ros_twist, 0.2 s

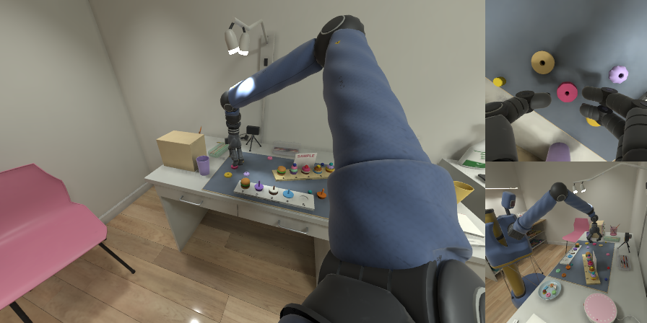R 796 -510 44, 0 0 -100, -95 31 0, 45, tips 0 -34 158, 15 33 160, -15 33 160. Base. Head -37 31. Camera 127 -61 535, 68 -52 -52, -60 -80 0

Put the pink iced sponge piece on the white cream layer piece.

twist: {linear: {x: 0.005, y: 0.014, z: -0.066}, angular: {x: 0.00, y: 0.00, z: 0.00}}
gripper: {position: 0.045}
thumb: {thumb_x: 0.000, thumb_y: 0.000, thumb_z: 0.000}
index: {index_x: 0.000, index_y: 0.000, index_z: 0.000}
middle: {middle_x: 0.000, middle_y: 0.000, middle_z: 0.000}
cmd_vel: {linear: {x: 0.000, y: 0.000}, angular: {z: 0.00}}
head: {pan: 0.00, tilt: 0.00}
